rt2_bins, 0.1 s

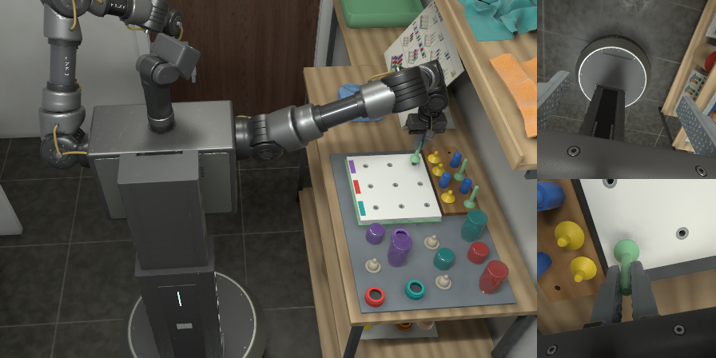R 211 -765 125, 0 -1 -100, 1 100 -1, 11. L 387 -9 286, 0 0 -100, 0 -100 0, 110. Base. Camera -1014 -150 1458, 64 -7 -76, -9 -100 2

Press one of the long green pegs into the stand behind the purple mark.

0 128 128 126 128 128 128 255 128 128 128 128 128 128 0 128 128 128
